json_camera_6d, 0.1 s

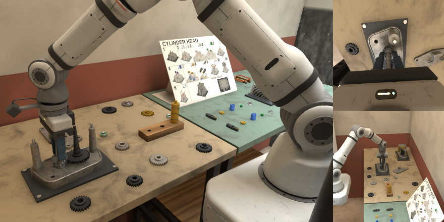R -286 111 734, -6 90 42, -63 -36 69, 27. Base. Camera 496, 6 -90 -42
{"arm": {"position": [-0.286, 0.111, 0.734], "rotation": [-0.776, 0.225, -0.590, -0.628, -0.363, 0.688], "gripper": 0.027}, "base": [0.000, 0.000, 0.000]}

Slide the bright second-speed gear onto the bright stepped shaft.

{"arm": {"position": [-0.286, 0.112, 0.734], "rotation": [-0.776, 0.225, -0.589, -0.628, -0.363, 0.688], "gripper": 0.041}, "base": [0.000, 0.000, 0.000]}
